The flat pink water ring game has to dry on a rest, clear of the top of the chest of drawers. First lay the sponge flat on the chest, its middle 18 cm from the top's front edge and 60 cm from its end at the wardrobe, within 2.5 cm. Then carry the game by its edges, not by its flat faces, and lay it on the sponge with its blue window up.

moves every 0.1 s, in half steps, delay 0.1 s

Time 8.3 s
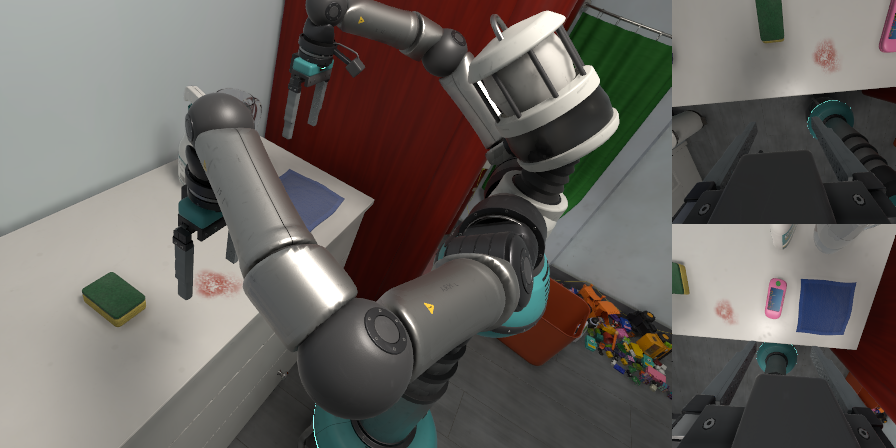C539 R504601441499600500550500587080e568552463 L482615348499600500551500586080e521568294

hold
L489506506
L470516513501500502500
L448530525502500503500
L432544532502500506500
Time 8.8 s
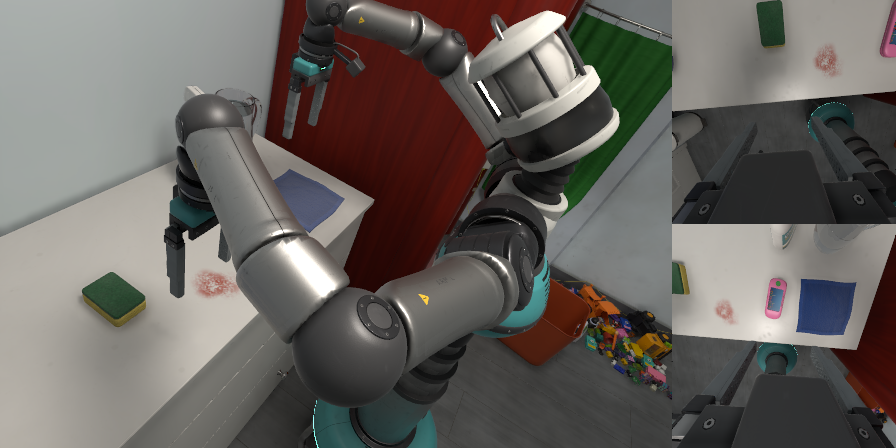C539 R504601441499600500550500587080e568552463 L476618351498600501551500586080e518567298

L422554537503500508500
L420560537506500508500
L420564537506500508500
L422566537503500508500
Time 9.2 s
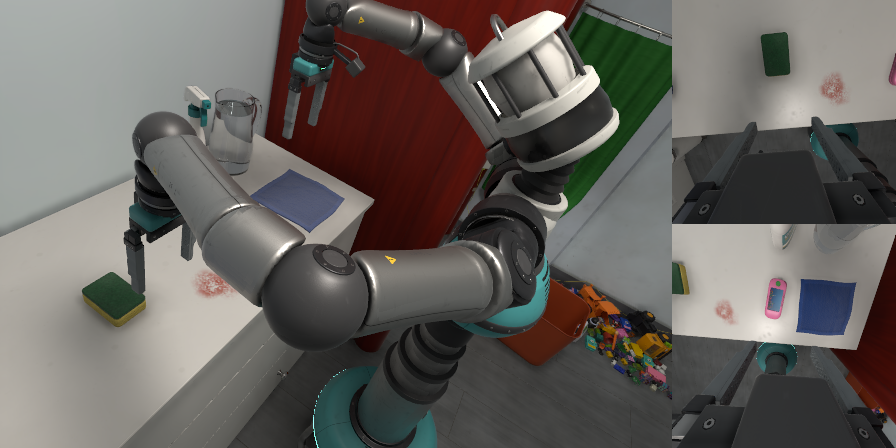C539 R504601441499600500550500587080e568552463 L459631359494600504551500586080e510567309

L424570536503500508500
L427572533505500509500
L433576531505500509500
L442580529505500509500
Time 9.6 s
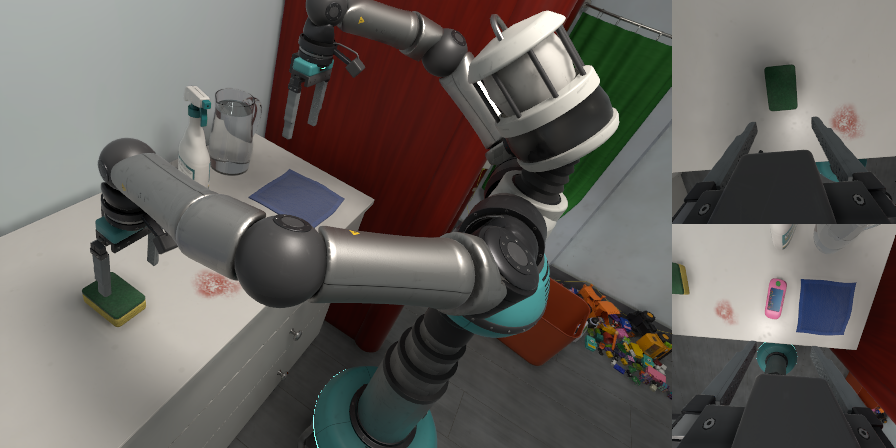C539 R504601441499600500550500587080e568552463 L443647367489599506551500586080e503575324

L454574523
L470560513504498505500
L485538507
L494516502
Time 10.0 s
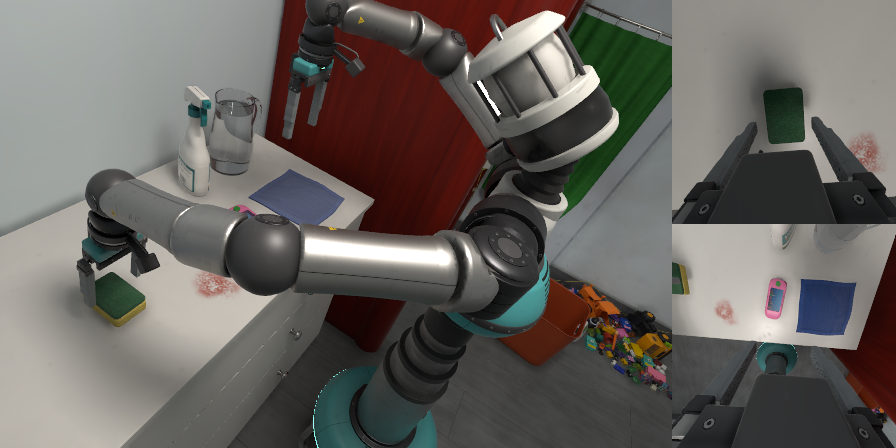C539 R504601441499600500550500587080e568552463 L436660370486599508550500586080e501583332

L498502501
hold
hold
L498512501
L499532506500502500500
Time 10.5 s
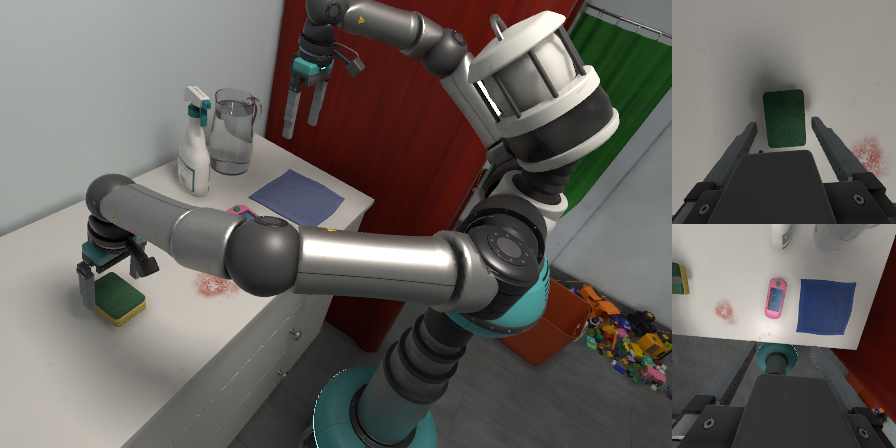C539 R504601441499600500550500587080e568552463 L436660370485599509550500587080e500584332

L499542506
L498538504501502502470
L498526501
L499514498
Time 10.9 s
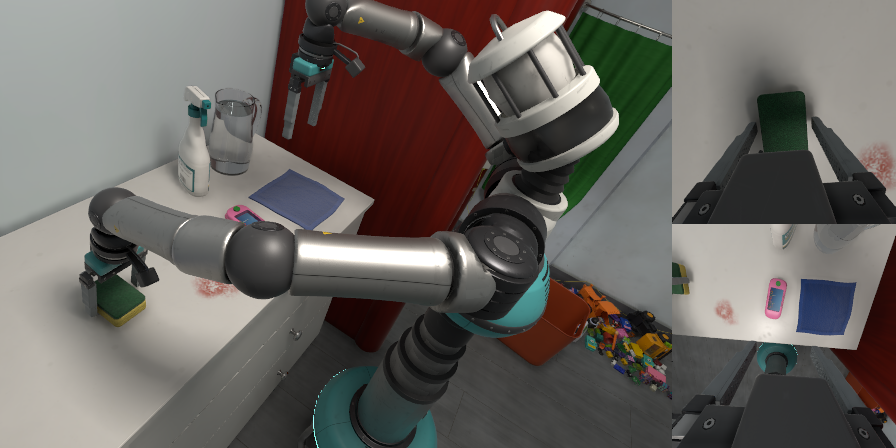C539 R504601441499600500550500587080e568552463 L435669371485598509551500586072e500589334

hold
hold
hold
L504482505e497482500
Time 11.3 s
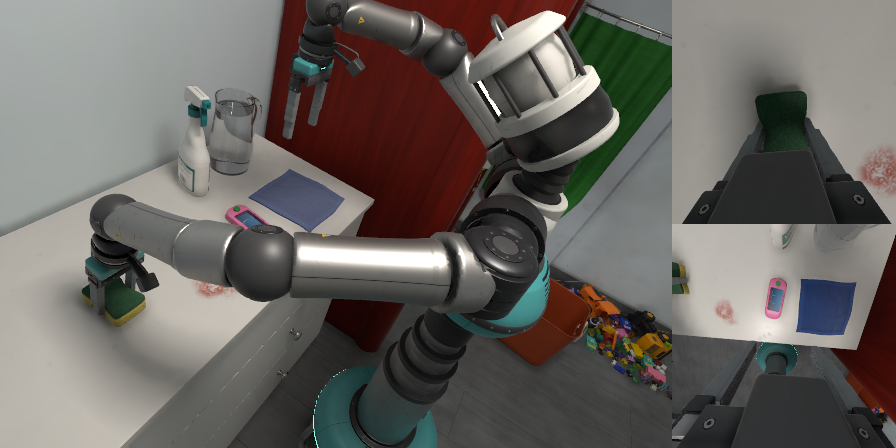C539 R504601441499600500550500587080e568552463 L435669371485598509551500586052e500589335

L511464511
L526456528
L543462543499502498500
L555474556499504498500
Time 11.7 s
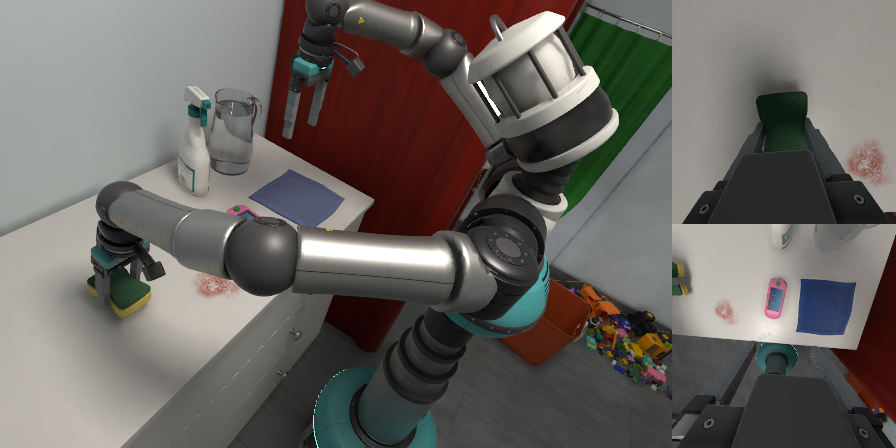C539 R504601441499600500550500587080e568552463 L439662376485598509552500586052e501582332

L562492561500504500500e501476502
L558510556500504500500e498484514
L549522548500504500500
L533530533502504499500
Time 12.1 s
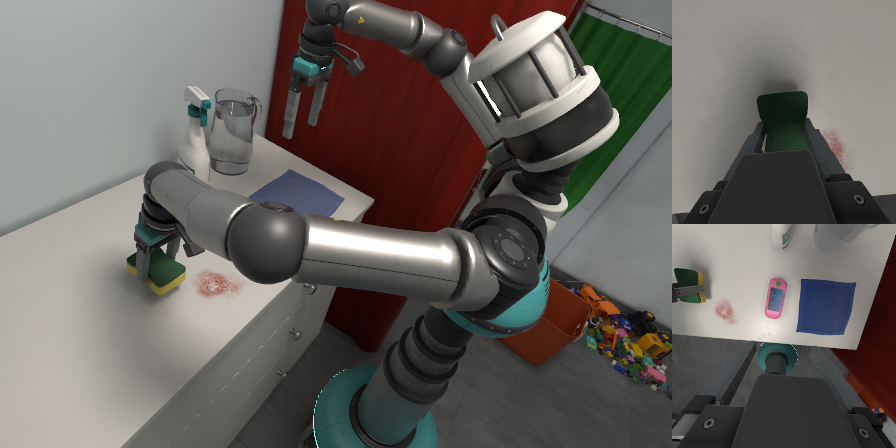C539 R504601440499600500550500587080e568552463 L452662388485598509554501584052e500578334

L519530518
L509518508
L502506503
hold
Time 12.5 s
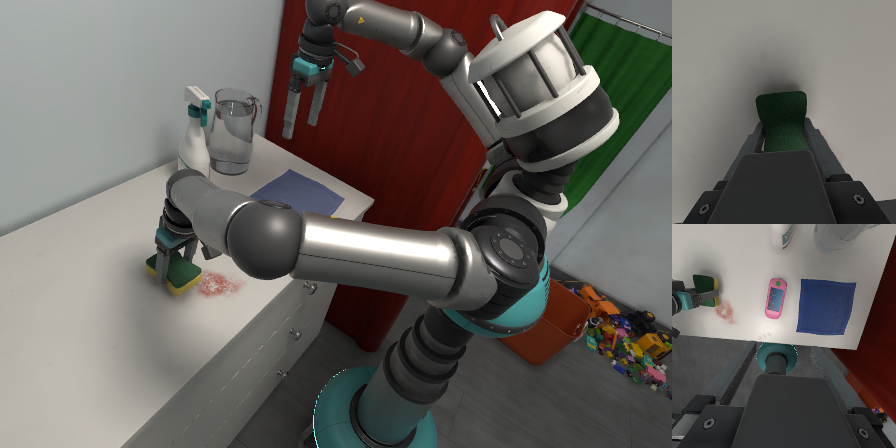C539 R504601441499600500550500587080e568552463 L456667392485598510555500583052e500580335

hold
L499506498
L499514498
L500516500
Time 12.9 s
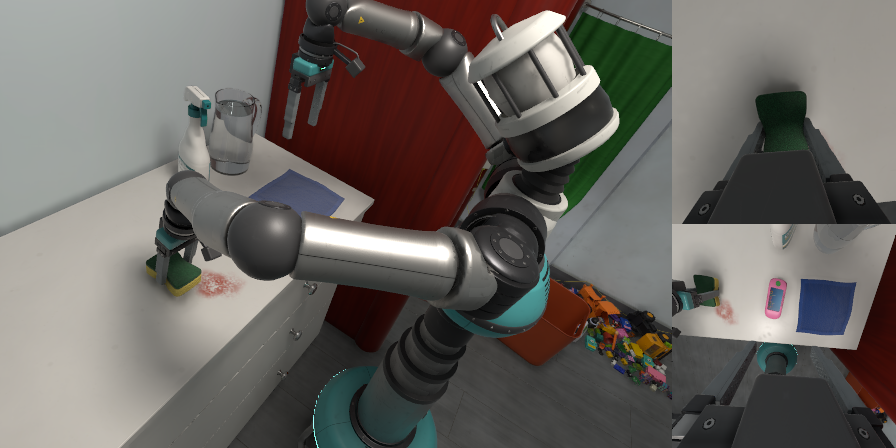C539 R504601441499600500550500587080e568552463 L456668391486598510555500583052e500581336

L500510500
L500504500
hold
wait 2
L500500500500500500528
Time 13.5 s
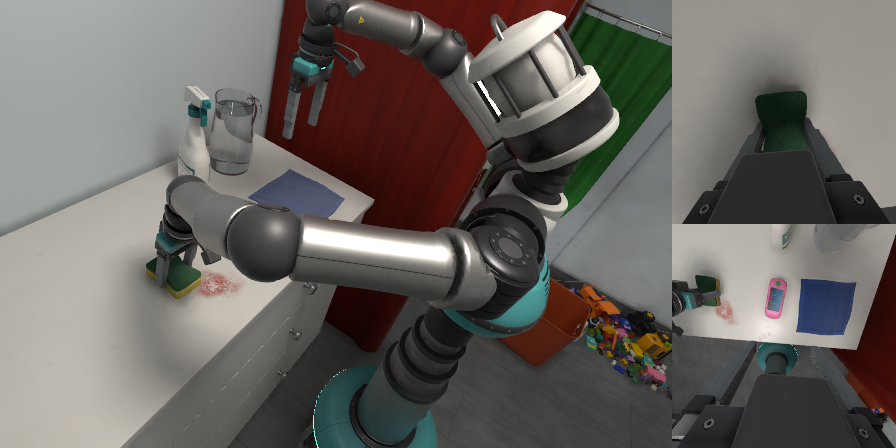C539 R504601441499600500550500587080e568552463 L456669391486598510555500583052e500582336

hold
hold
hold
hold
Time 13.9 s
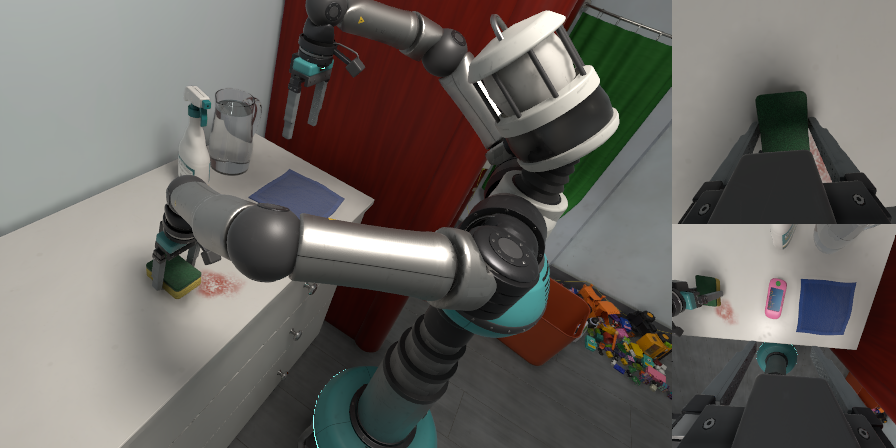C539 R504601441499600500550500587080e568552463 L456670391486598510555500583079e500582336

hold
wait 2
R513490507 L503476500
R528480516 L506452505
R542470526 L519436525499502498500
